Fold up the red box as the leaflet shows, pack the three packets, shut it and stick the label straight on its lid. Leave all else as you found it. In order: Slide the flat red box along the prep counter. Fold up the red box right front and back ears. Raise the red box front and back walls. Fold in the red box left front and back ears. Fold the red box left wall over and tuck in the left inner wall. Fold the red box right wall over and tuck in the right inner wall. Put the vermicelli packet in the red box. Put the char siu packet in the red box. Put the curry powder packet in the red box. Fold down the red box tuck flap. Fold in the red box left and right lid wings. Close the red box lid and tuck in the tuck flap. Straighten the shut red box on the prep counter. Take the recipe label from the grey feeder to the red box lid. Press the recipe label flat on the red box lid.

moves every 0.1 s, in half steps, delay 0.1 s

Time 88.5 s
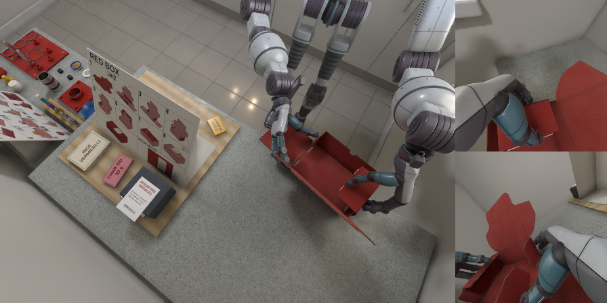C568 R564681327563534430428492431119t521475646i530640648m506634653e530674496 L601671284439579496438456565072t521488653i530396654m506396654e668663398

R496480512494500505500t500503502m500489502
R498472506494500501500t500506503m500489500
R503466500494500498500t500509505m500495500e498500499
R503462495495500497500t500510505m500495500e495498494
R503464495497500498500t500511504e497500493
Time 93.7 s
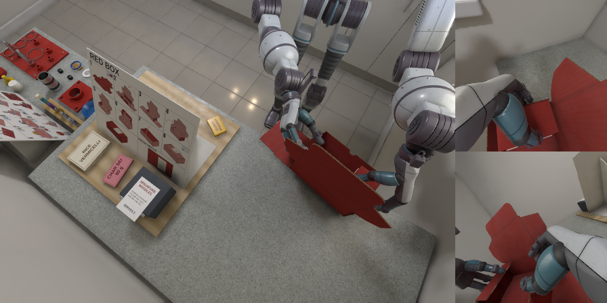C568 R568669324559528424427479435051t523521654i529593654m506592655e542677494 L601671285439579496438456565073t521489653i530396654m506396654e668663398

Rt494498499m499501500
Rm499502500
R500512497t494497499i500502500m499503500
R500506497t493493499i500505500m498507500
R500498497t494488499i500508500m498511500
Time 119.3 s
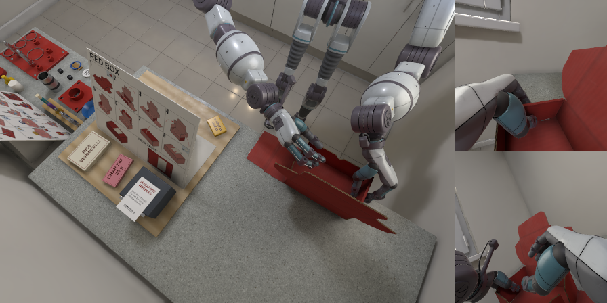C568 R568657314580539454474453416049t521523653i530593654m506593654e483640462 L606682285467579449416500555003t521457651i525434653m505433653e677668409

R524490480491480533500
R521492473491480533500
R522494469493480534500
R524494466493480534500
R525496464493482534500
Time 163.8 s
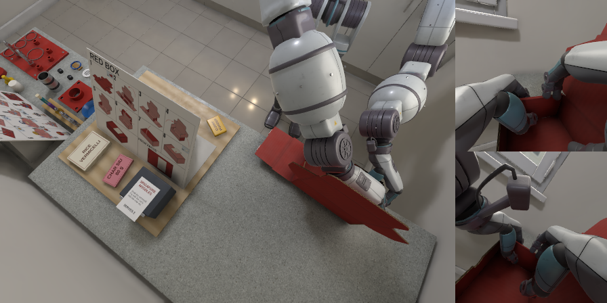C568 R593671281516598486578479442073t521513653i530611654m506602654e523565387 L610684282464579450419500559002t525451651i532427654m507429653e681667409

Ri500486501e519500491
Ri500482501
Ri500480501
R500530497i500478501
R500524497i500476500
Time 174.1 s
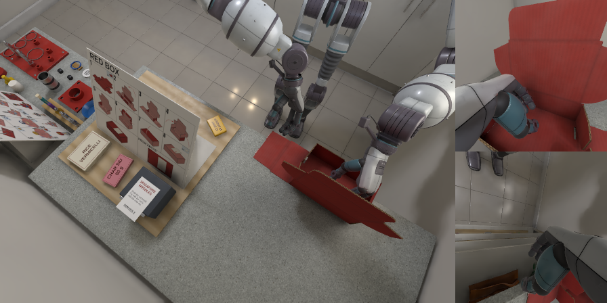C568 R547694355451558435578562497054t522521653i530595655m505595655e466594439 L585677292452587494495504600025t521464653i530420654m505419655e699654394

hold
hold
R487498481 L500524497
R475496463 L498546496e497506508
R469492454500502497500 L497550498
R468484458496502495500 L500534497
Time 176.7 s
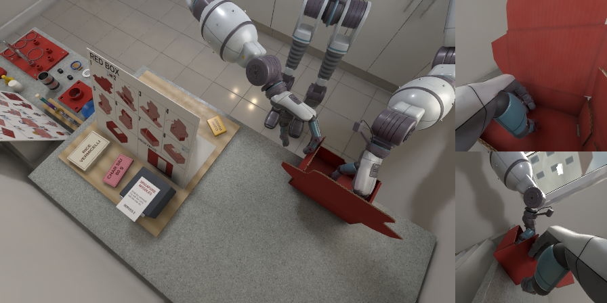C568 R556665322507577436576454453053t522521653i530594654m506595654e465613457 L585684291452587492495506600024t521464653i530420654m506420654e698655395

R540512450511506474500m500501500 Lm499493504
R544520445509500484500i500505501
R539528454508498496500i500507501
R529530469510500507500t500502500i500500501m500499500 Lm498492503
R516532484513500519500t500505500i500495500m500495500
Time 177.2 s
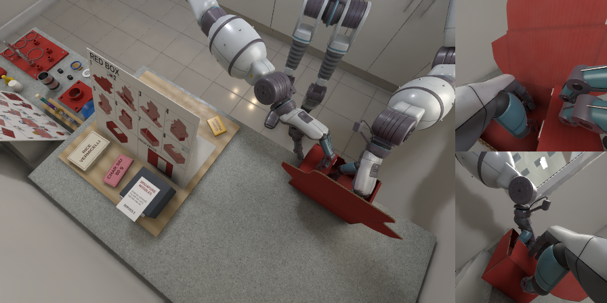C568 R567670312515581443569451447054t522521653i529595655m506596654e473615444 L585684291452587492495506600024t521464653i530420654m506421654e698655395

R507528490519500528500t500501500e511460446 Lm498491504
R505530493523500531500i500494499m500495500e511446439
R503532492524500532500i500499500m500496500 Lm499492504
R502530494523500531500t500499500m500496500
R498528496520500527500m500496500
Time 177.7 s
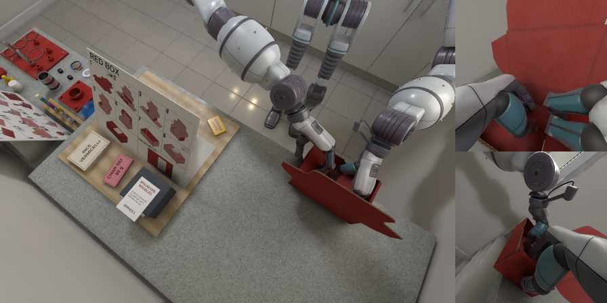C568 R567678312492591459578480441047t521522653i529591655m506588654e476603430 L585684291452587492495506600024t521464653i530420654m506420654e698655395

R497528498517500522500m500496500
R497522498513500516500m500496500
R496518499511500512500t501507499i500495499m500499500
R496516499509500509500 Lm499491504
R494512501505502506500t500507499i500495499m500499499
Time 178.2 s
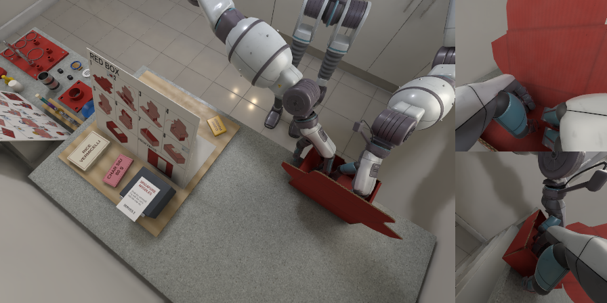C568 R566683313480593469580497440041t522526653i529589654m506585654e480599422 L585684291452587492495506600024t521464653i530420654m506420654e698655395

R494508501504502505500t500504500m500499500
R494506501i500497500m500498500
R494504501t500502500i500497500 Lm499490505
R492502501t500503500i500495500m500497500
R492500501t500505499i500495499m500496499
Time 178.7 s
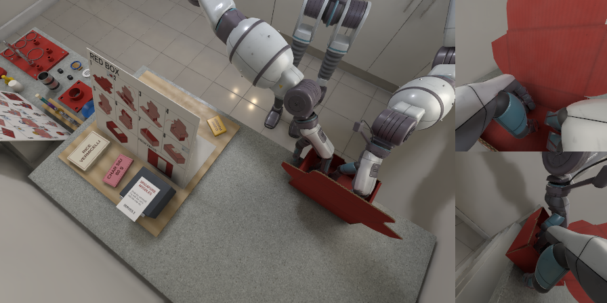C568 R564684314477593470579500439034t522531652i529587654m506584654e480599422 L585684291452587492495506600024t521464653i530420654m506420654e698655395

R493498500t500505499i500494499
R493498500t500506499i500493499m500495499
R494496501i500492499m500495499
R496494499t500505500i500491499m500494499
R494494498t500505499i500490498m501493498 Lm498489504
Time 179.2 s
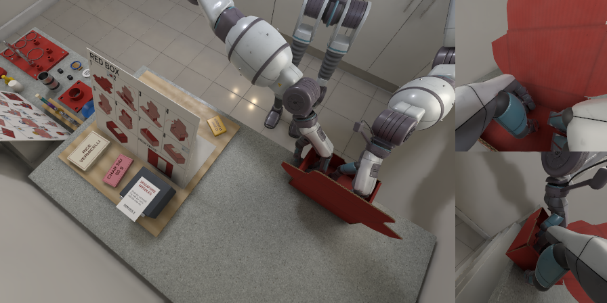C568 R564682314477593470580500439025t522538651i529585655m505582655e479598423 L585684291452587492495506600024t521464653i530420654m506420654e698655395

R494494498t500506499i500489498m501493498
R494494498t500506499i500489497m500492498
R494494498t500506499i500488497m500492498 Lm498488505
Rt500507498i500487497m500492498
Rt500509498i500487497m500491498
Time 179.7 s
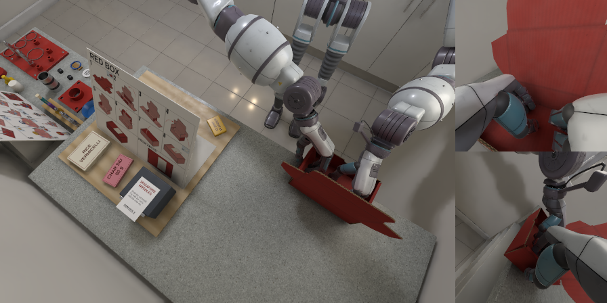C568 R564681314477593470580500440018t522542651i530582655m506580655e479597423 L584684291451587492495506600024t521464653i530420654m506420654e698655395

Rt501510497i500486496m500491497
Rt501511497
Ri500486496m501491496 Lm499488505
Rt501512496i499485496 Lm499487505
R494498501t501513495m501490496
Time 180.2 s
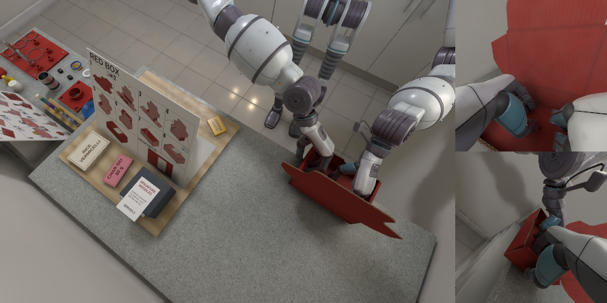C568 R564681314477593470580500440017t523542651i530581655m506579655e479597423 L585684291451587492495506600024t521464653i530420654m506420654e698655395

R494494501t501514495i499485495
R496490499t501516495i500484495m500489497
Rm500489496 Lm498487505
Rt501516494i500485495
Rt501516494m500490496
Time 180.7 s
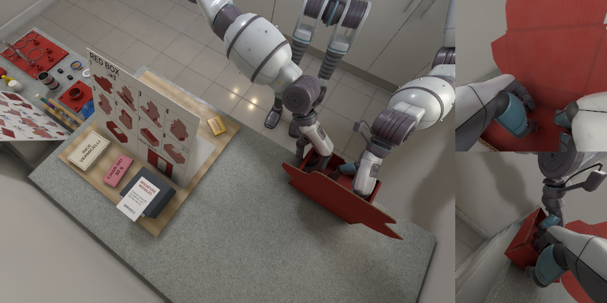C568 R563681314477593470580500439005t523548650i530572653m506573654e478597423 L584683291452587492495506600024t521464653i530420654m506420654e698655395

Rt500517494i500488497
Rt501518493i499488496m501490496 Lm498486505
R501494498t501520492i499486496m501489496
R501496498t501522491i499485495m501488496
R501506498t501523490m500488495
R501516498t501525490i500483494m500487495
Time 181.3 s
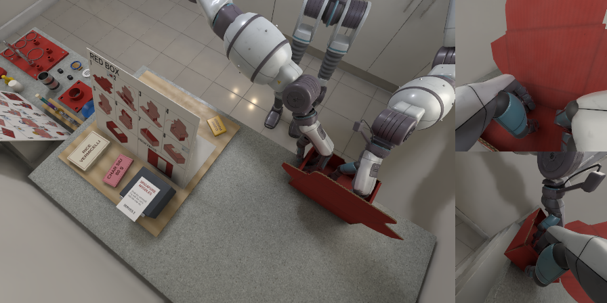C568 R563681314477593470580500439004t523547651i529571654m506572655e479597423 L584684291452587492495506600025t521464653i530420654m506419654e698655395

R501520498t502527488i500483493m500487494 Lm499487505
R501526498
R500530497t503529487i500483493m501487494
R500532497t504528488i499480491
Rt504529488i499479491m502486494
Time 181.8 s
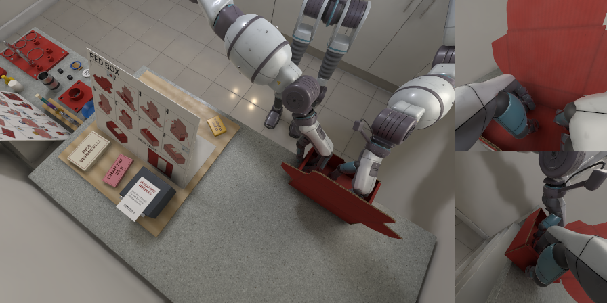C568 R563681314478592469580499439003t521547651i529570654m505571654e479598424 L585683292452587492495506600026t521464653i530420654m506417655e698655396

Rt504530487 Lm498490504
hold
Lm498491504
L500518493
L501498496503500500500m498492504
L500478497
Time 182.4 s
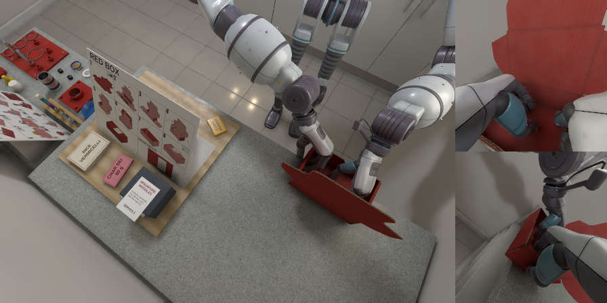C568 R563682314478592469579499439003t520547651i528570653m506571655e479598424 L585683293452587492495506600027t521464653i530420654m505415656e698655396

L500466497509502494500m499494502
L498460499518504488500m501503498
L499460502525506481500m501508496
L497458505531508477500m501508496
L498456506533508477500m501505498
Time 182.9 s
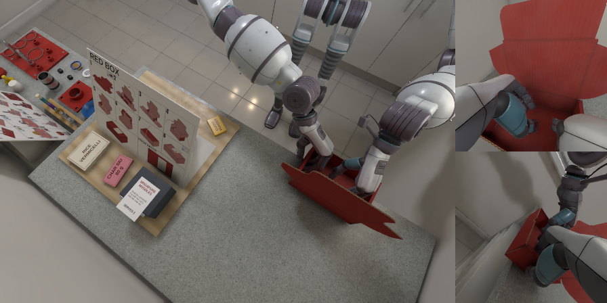C568 R563681314477592469579499439003t521546651i528569653m506570655e479598424 L585673295462592508498491600026t521464653i530420654m505417655e695648385

L499456504534508475500
L498458506533510474500m500501500
L498458506531514477500t500503500i500497500m500498500
R497530498 L498468506523524484500t500507500i500493500m500494500
L498478503515532493500t500510500i500490500m500491500
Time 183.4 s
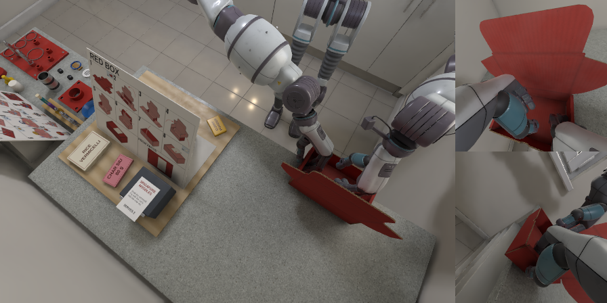C568 R563681314477592469580499439003t521546651i528569653m506570655e479598424 L585661299482592534506466594030t521467653i530417654m506416654e685638370

L499488502507536500500t500511500i500489500m500489500e507476480
L499494502504538505500t500511500i500489500m500489500
L497494500501540508500t500511500i500489500m500489500
L494496501500540510500t500511500i500489500m500489500
L496496499500538510500t500511500i500490500m500490500
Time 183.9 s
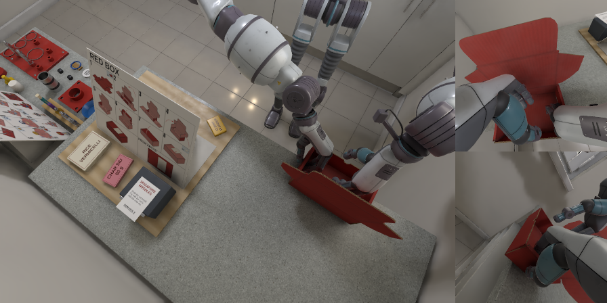C568 R563681314477592469580499439003t521547651i528569653m506570655e479598424 L585658301493591541539465585065t521484653i530399654m506399655e687633366

L497496500501538508500t500507500i500494500
L497496500501538508500
L497496500500538510500
L497496500500538510500
L497496500501538508500
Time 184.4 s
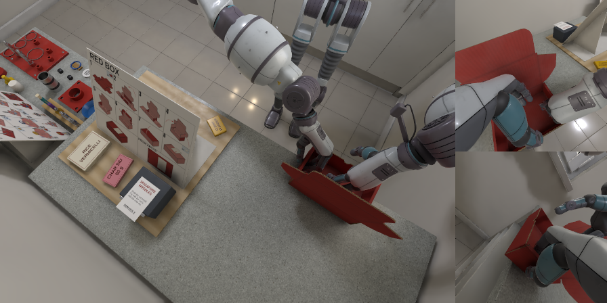C568 R563681314477592469580499439003t521547651i528569653m506570655e479598424 L585656302500591542569469566078t521491653i530393654m506393655e687631365

L494496501501538508500
L494496501501538508500
L492494501499538509500
L488496504494538508500
L479496505490536508500
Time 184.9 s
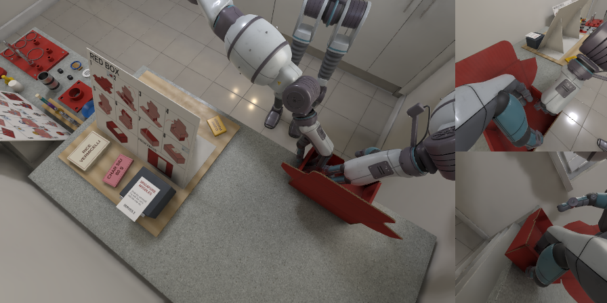C568 R563681314477592469580499439003t521546651i528569653m506570655e479598424 L583653304508592538589476538078t521491653i530393654m506393655e684629362

L472496505486534510500
L468498504483532510500
L467500506483532510500
L467498506481532509500
L468498507480534511500
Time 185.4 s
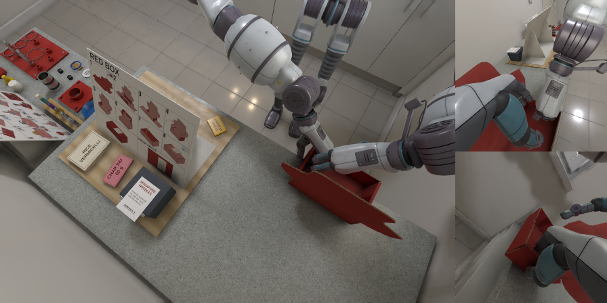C568 R563681314477592469580499439003t521546651i528569653m506570655e479598424 L575652305509597521599488512078t521491653i530393654m506393655e679629361

L468498507482534512500
L469500505483532510500
L468498504481532509500
L469498505480532511500
L469498505482532512500
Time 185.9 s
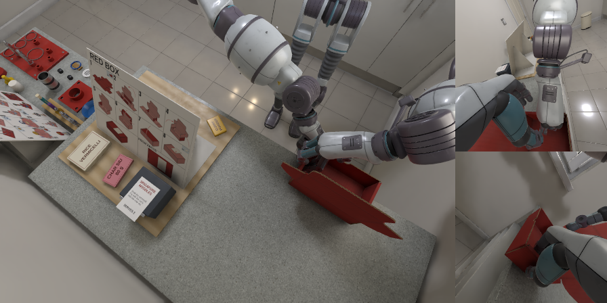C568 R563681314478592469580499439003t521547651i528569653m506570655e479598424 L567650307503600501598497483078t521491653i530393654m506393655e676629360

L468502507483534510500
L459506506483534507500
L449518506483532503500
L431542508489526495500
L423564509496520488500
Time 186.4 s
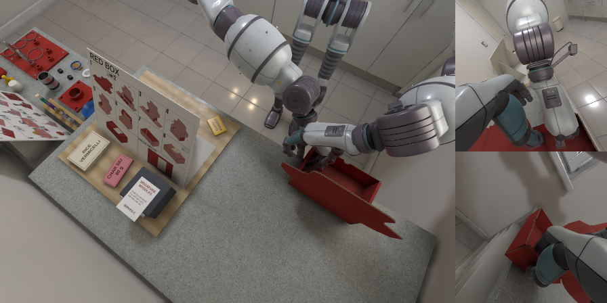C568 R563681314477592469580499439003t521546651i528569653m506570655e479598424 L555653309497599486590496456078t521491653i530393654m506393655e667629359

L438570505499512487500
L463560501499506492500
L487536498
L500514497500500500500
hold
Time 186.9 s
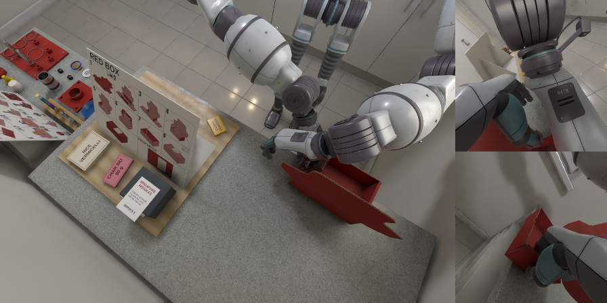C568 R563681314477592469580499439003t521546651i528569653m506570655e479598424 L546665311503599485586490450078t521491653i530393654m506393655e657629359

hold
L498504496
hold
L497504493
L497506493
L497506493
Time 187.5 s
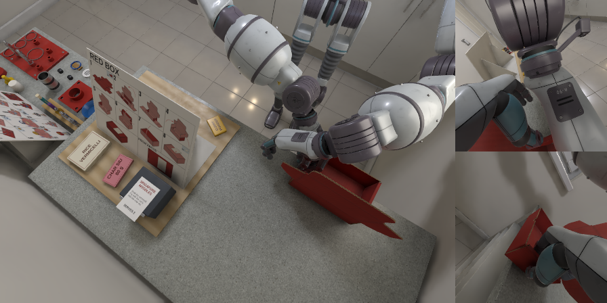C568 R563681314477592469580499439003t521546651i528569653m506570655e479598424 L546665311503599485586490450078t521491653i530393654m506393655e657629359

hold
hold
hold
L506508492
L510514490
L508520489
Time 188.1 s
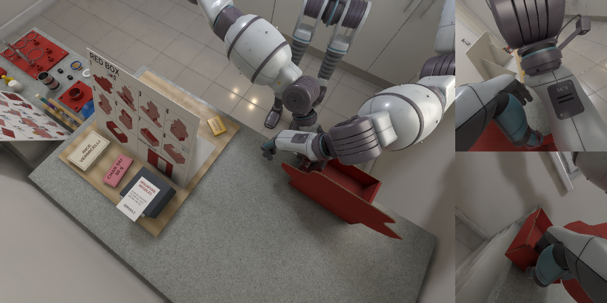C568 R563682314478592469580499439003t521546651i528569653m506570655e479598424 L547666310503599485586490450078t521491653i530393654m506393655e657629359

L503522492
L498526496
L498528496
L500526497
L501530496
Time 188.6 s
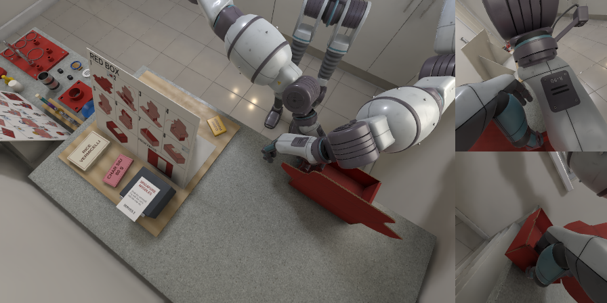C568 R563682314477592469580499439003t521547651i528569654m506571655e479598424 L547669310503599485586489451080t520493653i530393654m506393655e657630360

L501530496
Lt502497501
hold
Lt503496501
Lt504495501
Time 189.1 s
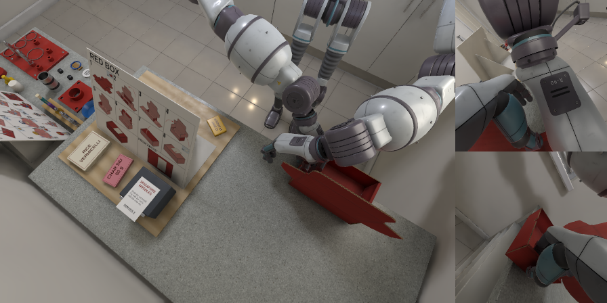C568 R563682314477592469580499439003t520547651i528570654m506571655e479598423 L547670310505598483586487451081t520494653i530393654m506393655e657630360

Lt504494501
L500526493t504494502
L499534494t504493502
L501528496
L502514494t504492501
L502500494t505491501
L500488493
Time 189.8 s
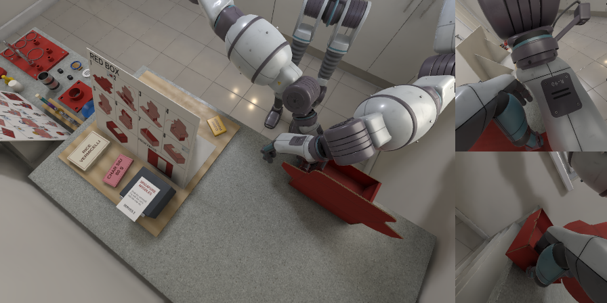C568 R563682314478592469580499439003t520547651i528570654m506571655e479599424 L547670310506598483586487451080t520493654i530393654m506393655e657630360

L499474494t505492500
L498464496t503495500
L500472497t498503499
Lt497506499
hold
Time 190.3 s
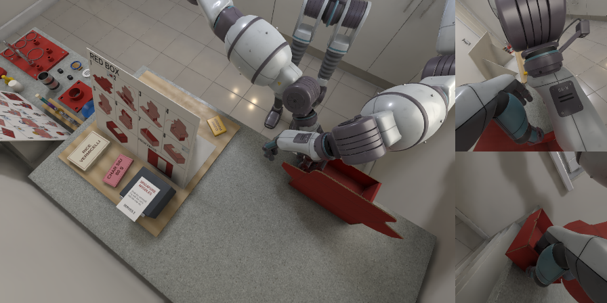C568 R563682314477592469580499439003t520547651i528570654m506571655e479598424 L547662309503599485586490450074t524487654i530393654m506393655e657628358

Lt498503500
hold
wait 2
L500510500
hold
L501510498
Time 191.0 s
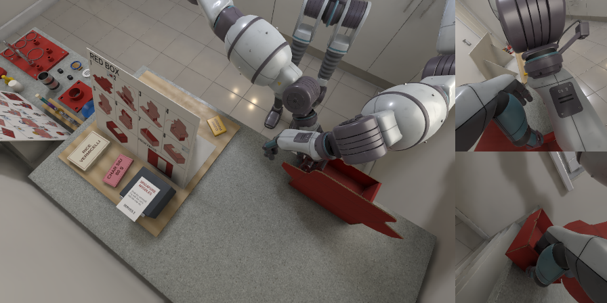C568 R563682314477592469580499439003t520547651i528570654m506571655e479598424 L547663310503599485586490450078t521491653i530393654m506393655e657629359

hold
hold
R497520498 L529470494503494507500t500498500i500502500m500502500
R500514497 L559436490504488512500t500495500i500506500m500505500
R500510497 L576426485505482513500t500492500i500509500m500509500
R501506496e502490494 L570444488510476510500t500490500i500511500m500510500
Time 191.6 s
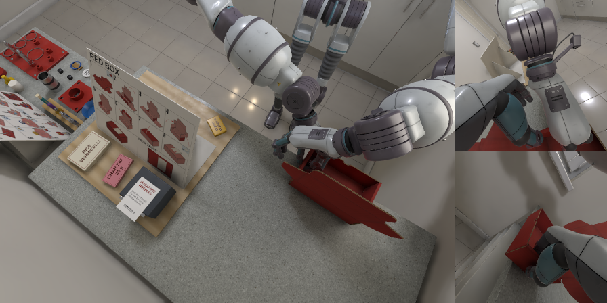C568 R563682314477593470580500439003t520547651i528570654m506571655e479598423 L556652308497599487590497457069t521487653i530399654m506398655e668629359

R500504497e502492494 L552472488516470499500t500490500i500505500m500505500
L537496489520468492500t500497500i500505500m500505500
Rt504525490i501482492m500488494 L530512492521466491500t500498500m500504500
Rt503520493i501485494m500489495 L530514492520466489500t500499500m500501500
L531510490520468489500t501487498i500508499m500504499
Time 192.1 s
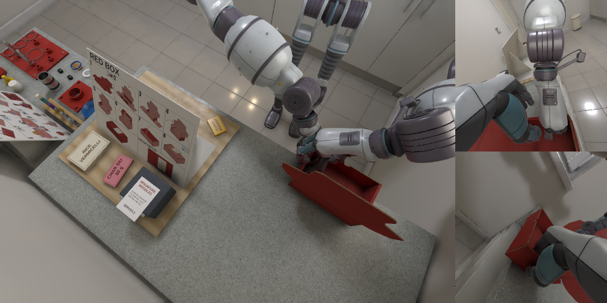C568 R563682313477593470580500439004t521546651i529570654m506571655e479597423 L567649306503600502599497484053t522479653i530407654m506406655e676629360

Rt503521492 L532512489521468488500t500498500i500501500m500501500
L531514490521466488500i500498500
L531514490520466489500
L531512490520468489500
L531512490520468489500
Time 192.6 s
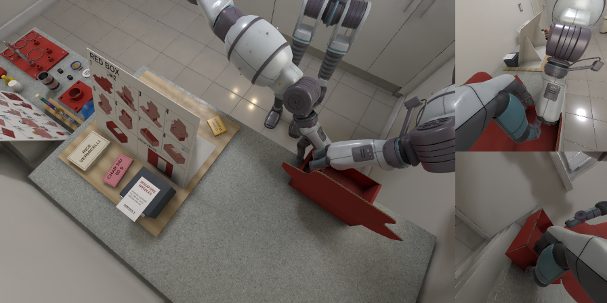C568 R563682313477593470580500439004t521546651i529570654m506571655e479597423 L576651305509597523598488513050t521477653i530407654m506407655e679629361

L531512490520468489500
L531514490518466488500
R492506497 L529512491517466490500
R485506494t503523491i500484493 L526510491514464490500
R474506489500498500500t503526489i500481492m501488494 L519506491509464491500
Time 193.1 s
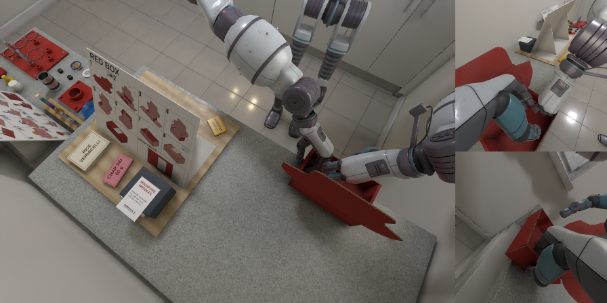C568 R562682313477593470580500439004t521546651i529570654m506571655e479596423 L584653303507591540588475540050t521477653i530407654m506407655e683629362

R469506485t504530487i500479491m501486493 L510504490504462491500
R463506484t504531486i499478490 L504502491501462491500
R463506484 L506504492500462490500
R463506484502500501500 L506504492500462490500
R467504484502498501500 L506502492500462493500
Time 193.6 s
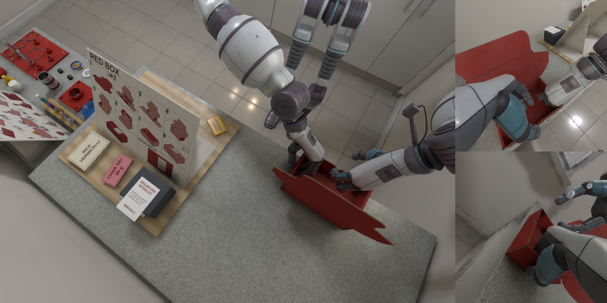C568 R555682309478593470580500441003t520547651i528570654m506571655e477593423 L586653301500590543567468567050t521477653i530407654m506407655e687630363

R464504482 L506500492500462493500
R465504483 L506502492500462490500
R469504485500500500500 L503502492500462490500
R475504487 L503502492500462490500
R483504493 L503502492500462490500
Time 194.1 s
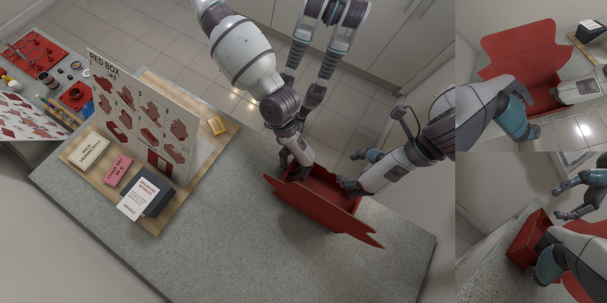C568 R547682306478593470581500442003t520547651i528570654m506571655e476591423 L587653298491590542537464586050t521477653i530407654m506407655e687631365

L505502493500462490500
L505502493500462493500
L505502493500462493500
L505500493500462490500e490498498
L505500493500464490500
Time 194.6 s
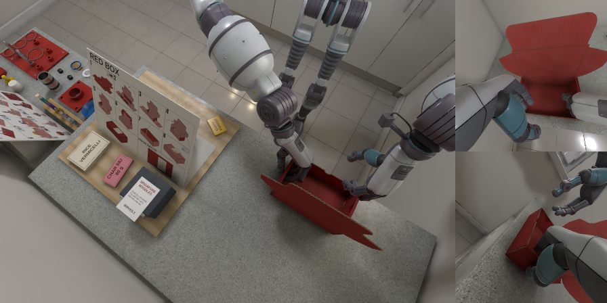C568 R547682306478593470581500442003t520547651i528570654m506571655e476591423 L588653297484591537502462593050t521477653i530407654m506407655e685632365

L502500494499478494500
L501504498501492498500
hold
hold
L498500499
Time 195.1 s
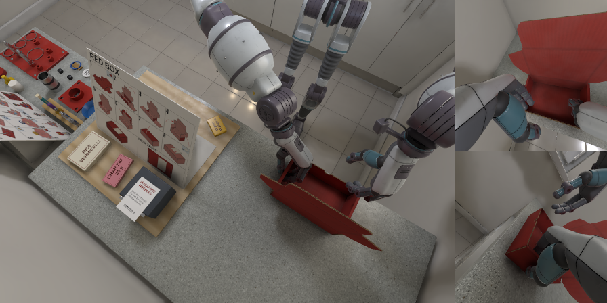C568 R547682305478593470581500441003t520547651i528570654m506571655e476591423 L588653296482592536492462592050t521477653i530407654m506407655e684632365

R498504499
hold
L499496502
L499494502
hold
hold
